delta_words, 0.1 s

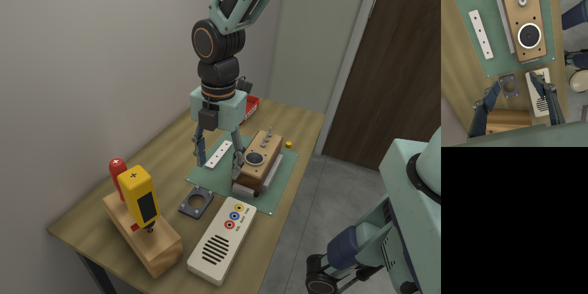R 4 419 445, 1 100 0, 89 -1 -45, 77. Camera 525, 1 64 77, 100 -2 0

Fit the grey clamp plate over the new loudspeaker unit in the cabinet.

R left 36 down 29 near 21 tipaway 0
